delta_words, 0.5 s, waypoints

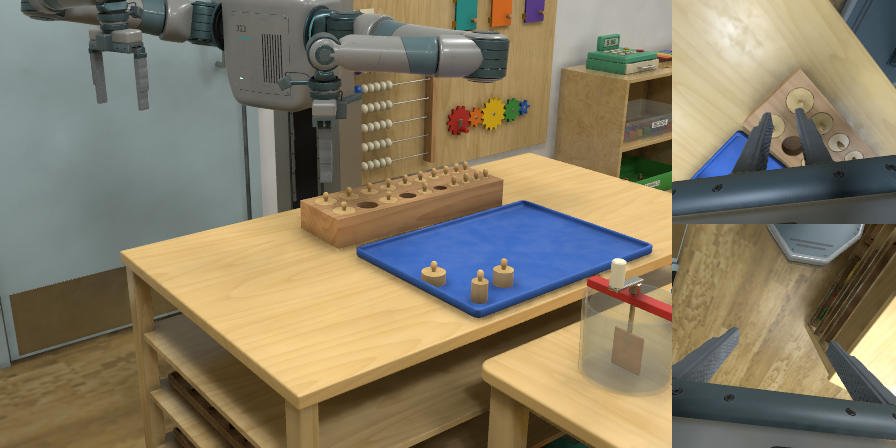R -504 414 1927, 0 100 0, 83 0 -56, 128. L -27 530 1708, 0 100 0, 3 0 100, 34. Base. Camera 1432, 0 35 94, 100 1 0

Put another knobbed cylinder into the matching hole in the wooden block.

R right 0 L right 0 B606463532
